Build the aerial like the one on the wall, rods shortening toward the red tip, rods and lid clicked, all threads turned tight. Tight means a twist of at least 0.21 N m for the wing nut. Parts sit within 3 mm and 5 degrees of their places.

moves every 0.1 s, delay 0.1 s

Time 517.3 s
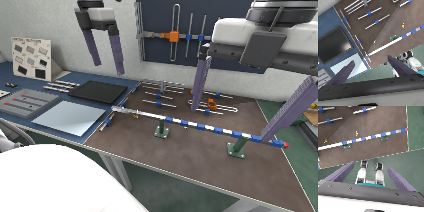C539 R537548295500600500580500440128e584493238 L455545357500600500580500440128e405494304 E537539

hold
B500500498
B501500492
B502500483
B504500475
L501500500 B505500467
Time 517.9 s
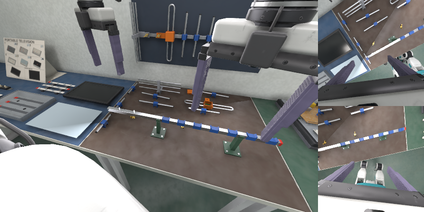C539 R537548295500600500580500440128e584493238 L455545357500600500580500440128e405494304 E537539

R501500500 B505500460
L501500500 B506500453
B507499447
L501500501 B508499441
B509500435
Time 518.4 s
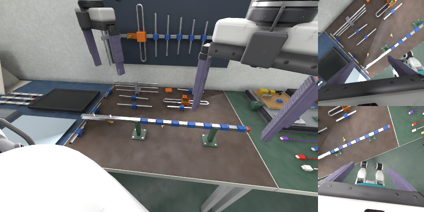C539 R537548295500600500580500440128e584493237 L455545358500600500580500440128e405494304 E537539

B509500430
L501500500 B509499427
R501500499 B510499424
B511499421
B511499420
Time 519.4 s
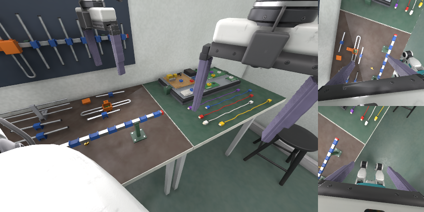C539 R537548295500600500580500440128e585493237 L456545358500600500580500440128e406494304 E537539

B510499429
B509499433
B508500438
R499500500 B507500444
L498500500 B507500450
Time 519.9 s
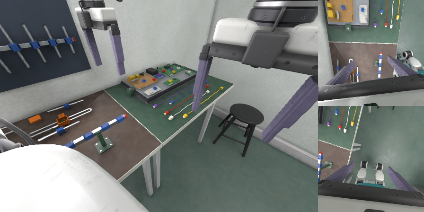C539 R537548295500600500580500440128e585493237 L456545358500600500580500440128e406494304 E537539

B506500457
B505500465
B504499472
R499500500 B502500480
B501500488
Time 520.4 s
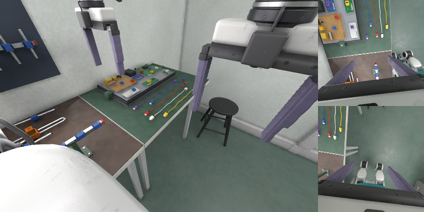C539 R537548295500600500580500440128e584493237 L455545358500600500580500440128e405494304 E537539

L498500499
B501500503
B502500510
B503500517
B504500524
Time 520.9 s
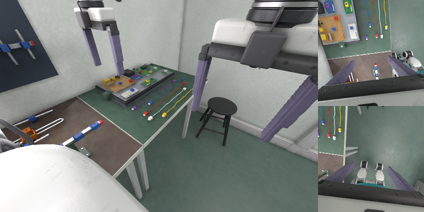C539 R537548295500600500580500440128e584493236 L455545357500600500580500440128e406494304 E537539

R499500500 L499500500 B504500530
B505500536
B506500541
R500500501 B508501547
B509501553
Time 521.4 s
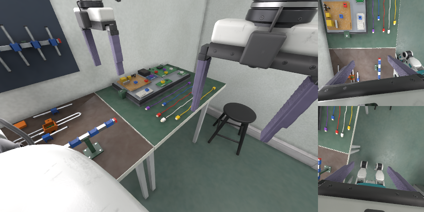C539 R537548295500600500580500440128e584493238 L455545357500600500580500440128e405494304 E537539

L499500501 B509500558
R499500500 L499500500 B509500562
B510501566
B511501570
B511501574
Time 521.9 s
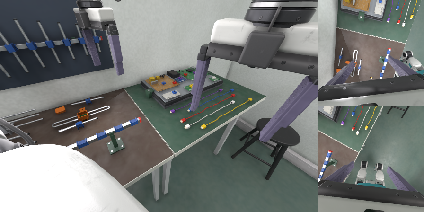C539 R537548295500600500580500440128e584493238 L455545357500600500580500440128e405494303 E537539

B512501577
B512501579
L499500500 B512501580
B512501581
B513501582
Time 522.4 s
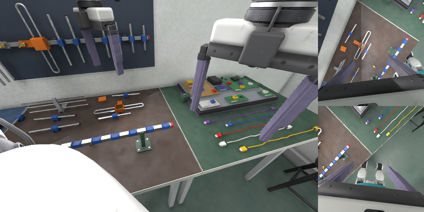C539 R537548295500600500580500440128e584493238 L454545357500600500580500440128e404494304 E537539

B513501583
B513501583
B512501582
L500500500 B512501580
B512500578
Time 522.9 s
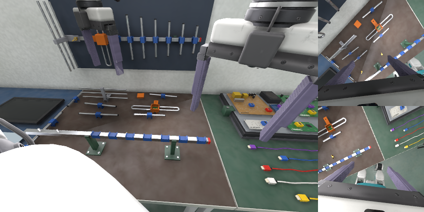C539 R537548295500600500580500440128e584493238 L454545357500600500580500440128e404495304 E537539

B512500575
B511501572
B510501569
L500500500 B510501566
B510501561
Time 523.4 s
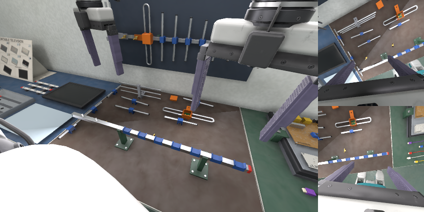C539 R537548295500600500580500440128e584493238 L454545357500600500580500440128e405494304 E537539

B509500556
B508500551
B507500546
L501500500 B506500540
B505500534
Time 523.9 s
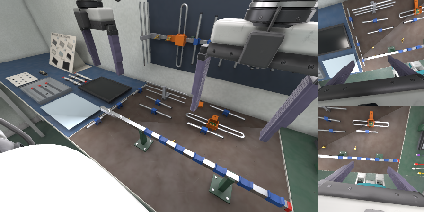C539 R537548295500600500580500440128e584493238 L455545357500600500580500440128e405494304 E537539

B504501528
B503500522
R501500500 B502500516
L501500500 B501500509
R501500499
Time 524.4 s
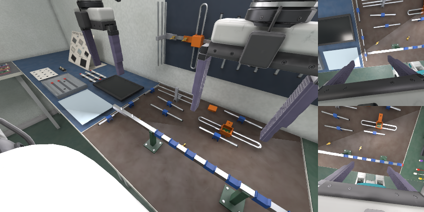C539 R537548295500600500580500440128e584493238 L455545357500600500580500440128e405494304 E537539

hold
hold
hold
hold
E494502
E473511
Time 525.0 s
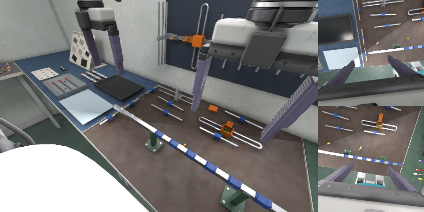C539 R537548295500600500580500440128e584493238 L454545357500600500580500440128e405494303 E537539

E443525
E416536
E404541
E414537
E443525
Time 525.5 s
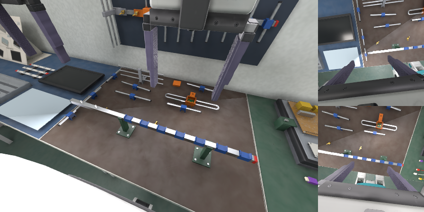C549 R508544305500600500597500477128e574489271 L407541330500600500597500477128e383490261 E514549

hold
hold
hold
hold
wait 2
R511500504
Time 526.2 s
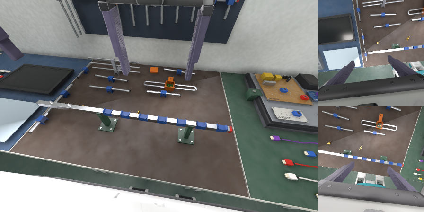C552 R500543306500600500599500486128e569489279 L398541321500600500599500486128e380490250 E508552

R522500508
R534500513
R541500516
R545500517
R547500517e530506493
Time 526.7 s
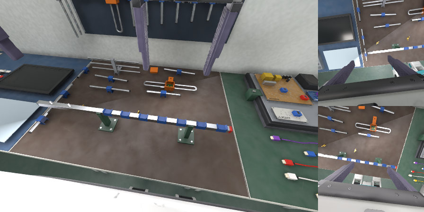C552 R516543312500600500599500486128e583492278 L398541321500600500599500486128e380490250 E508552

R547500517e528505491
R547499518
R547500518
R547500518
R547500518
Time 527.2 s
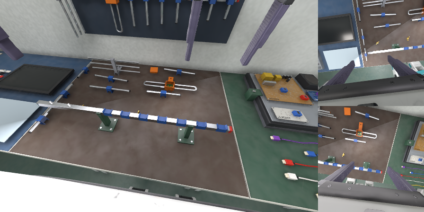C552 R542543322499600500599501487128e598497273 L398540321500600500599500486128e380490250 E508552

R547500518
R547500518e514504492
R547500517
R547500517
R545500517
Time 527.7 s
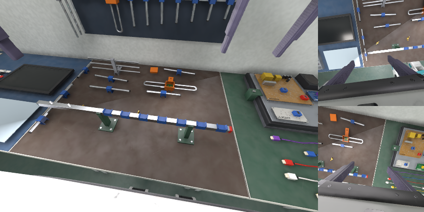C552 R569543332499600500599501487128e605500270 L398541321500600500599500486128e380490250 E508552

R540500516
R533500513
R524500509
R516500506
R508500503
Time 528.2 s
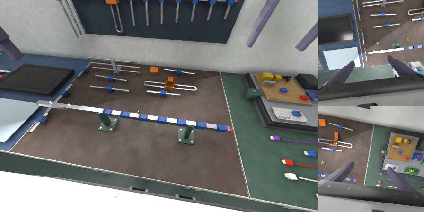C552 R587543339499600500599501486128e606502271 L398541321500600500599500486128e380490250 E508552

hold
hold
hold
L499500500
L497500500500499499500
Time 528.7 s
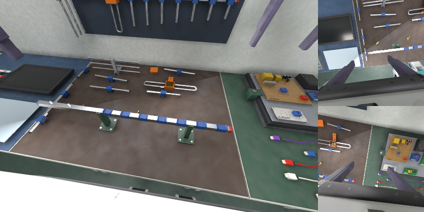C552 R588544339500600500599500486128e606502271 L398541321500600500599500486128e380490250 E508552

L493501499501498499500
L490502498502497498500
L487502497502497497500e493507491
L484503497502496497500e494506490
L483505496502495496500e492510489
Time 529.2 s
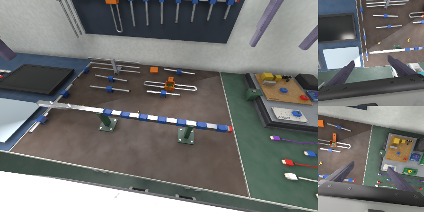C552 R588543339500600500599500486128e606502271 L392542320504600503600496492128e377493246 E508552

L481507496502495496500e490514489
L480509496503495495500e488517489
L480512496503495494500e488520489
L481515497502495494500e489522490
L483518498502495493500e489524492
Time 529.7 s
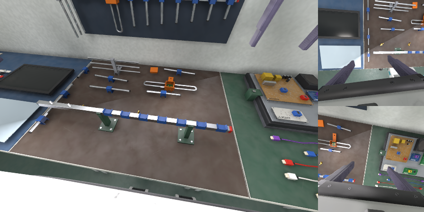C552 R588543339500600500599500486128e606502271 L381547318515598509599485501128e370503240 E508552

L487520499502496492500e489526494
L490523502502497492500e490528497
L494526505501498493500e492529501
L499527508501500493500e493531506
L504527511501501493500e495530509
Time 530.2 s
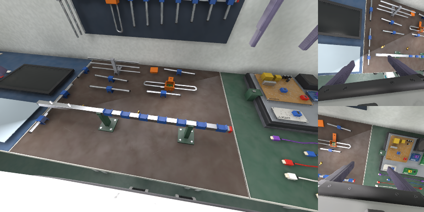C552 R588544339500600500599500486128e606502271 L376561320529595514595470505128e365520239 E508552

L509526514501503493500e497528512
L515524517501504494500e498528517
L519521521502505495500e500523521
L523519524502507497500e504521524
Re500499499 L526515525502508498500e506516527
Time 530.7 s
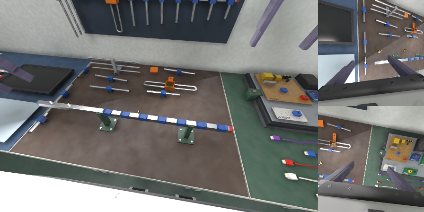C552 R588543339500600500599500486128e606502271 L385573330541590513591460496128e365534250 E508552

L529510526502508499500e507512529
L531504528503509501500e509507531
Re500499500 L531501527503510503500e511501531
Re500500499 L529497526504510505500e512495529
L526493525504509506500e512492528
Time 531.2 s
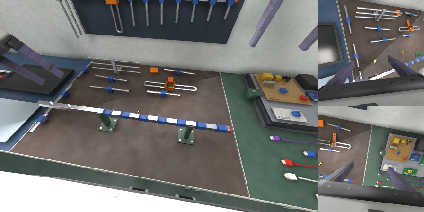C552 R588544339500600500599500486128e606502271 L402576345540591510590463477128e371537266 E508552

Re499499500 L523489523504508507500e513488525
L518488520503507508500e514484522
L510487516502505509500e512483517
L502488512501502510500e510482512
R500500500 L493490507500500510500e508482509
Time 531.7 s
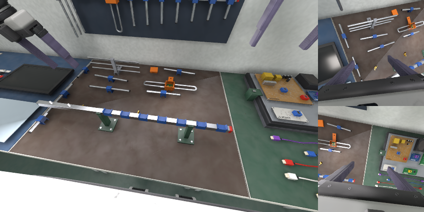C552 R588544339500600500599500486128e606502271 L409569355526596510592479466128e378528278 E508552

L485492502498497510500e506484505
L479493498497495510500e504485502
L475495494496493509500e502488500
L475497492496493507500e500490497
L477498492496493506500e500492497
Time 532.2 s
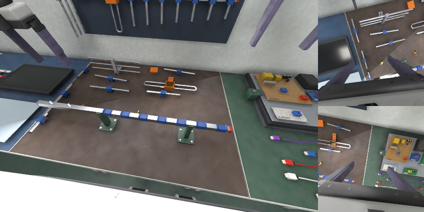C552 R588543339500600500599500486128e606502271 L398566353508600505597494475128e380520279 E508552

L480498492496494505500e500493497
L484498493497495505500e500495498
L487498494498496504500e500495500
L492499496498498502500
L496500498
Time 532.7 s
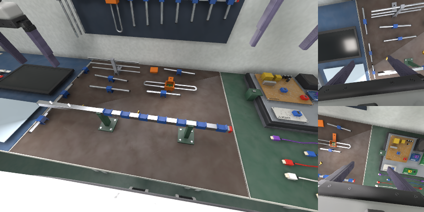C552 R588543339500600500599500486128e606502271 L390565350500600500599500484128e380517278 E508552

hold
L500500500500499500500
hold
L501500500500500500500
L500505500
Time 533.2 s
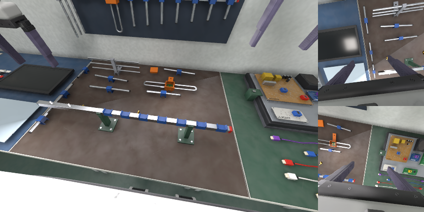C552 R588544339500600500599500486128e606502271 L389565350500600500599500485128e380518278 E508552

L500514500
L500526500500500500460
L500536500500500500460
L499542500500500500460
L500544500
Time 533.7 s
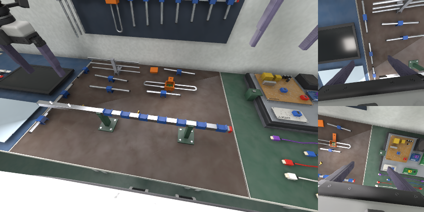C552 R588543339500600500599500486128e606502271 L389581350500600500599500485127e377523276 E508552

L500542500500500500460
L500536501501500500460e498507499
L500528500501500500460
L500519500500500500467
L500512500
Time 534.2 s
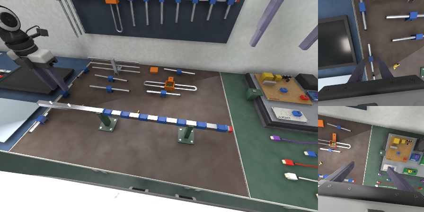C552 R588543339500600500599500486128e606502271 L389598350500600500599500485033e376528276 E508552

L500505500
L500501500
hold
hold
L500505500
L500510500
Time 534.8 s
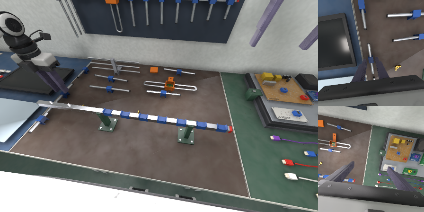C552 R588543339500600500599500486128e606502271 L389600350500600500599500485033e377528276 E508552

L500510500
L500507500
L500504500501500499500
hold
hold
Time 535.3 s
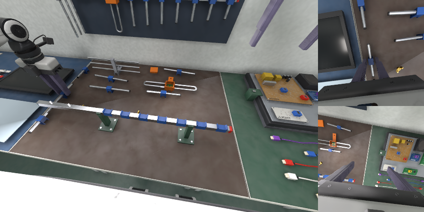C552 R588543339500600500599500486128e606502271 L389604350500600500599500485033e376530275 E508552

L500500500500501500467
hold
hold
hold
hold
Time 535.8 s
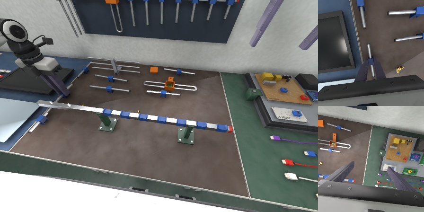C552 R588543339500600500599500486128e606502271 L389604350500600501599500484019e376530275 E508552

hold
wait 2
L501487500
L503474499
L513466496
L524464491
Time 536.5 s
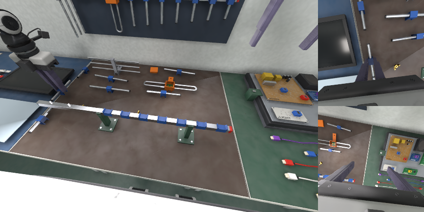C552 R588543339500600500599500486128e606502271 L392595349500600501599500484019e376528275 E508552

L535468487e501487499
L543477484
L548484482
L550488482
L550491482
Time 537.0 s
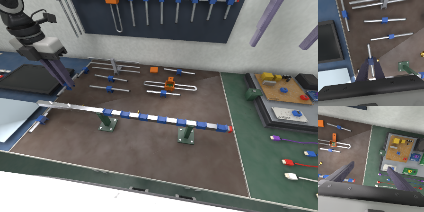C552 R588543339500600500599500486128e606502271 L415582340500600501599500484019e377523275 E508552

L550493482
L550494481e512489513
L550493482
L550492482
L551493482
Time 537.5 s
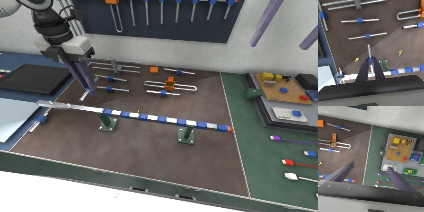C552 R588543339500600500599500486128e606502271 L443578330500600501599500484019e384517283 E508552

L550494482
L550493481e527486520
L550492482e531485520
L550492482e533486519
L550493482e536487518
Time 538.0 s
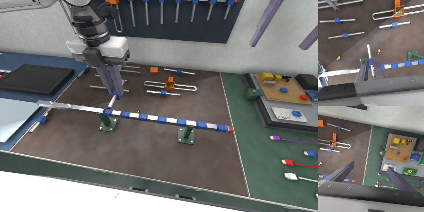C552 R588544339500600500599500486128e606502271 L471574320500600501599500484019e400510295 E508552

L550493482e539486516
L550493482
L550493482
L550493482
L550493482e547489506
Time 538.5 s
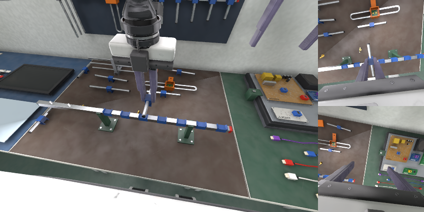C552 R588543339500600500599500486128e606502271 L499570310500600501599500484019e425504303 E508552

L550493482e548489502
L550493482e548491499
L550495482
L548500482
L540510485
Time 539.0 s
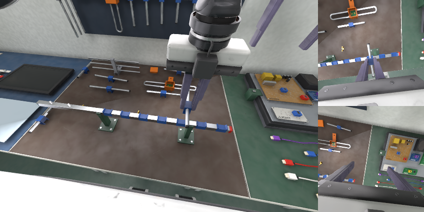C552 R588543339500600500599500486128e606502271 L527568300500600500599500484019e452500302 E508552

L529518490
L514520496
L504517499
L500510500
hold
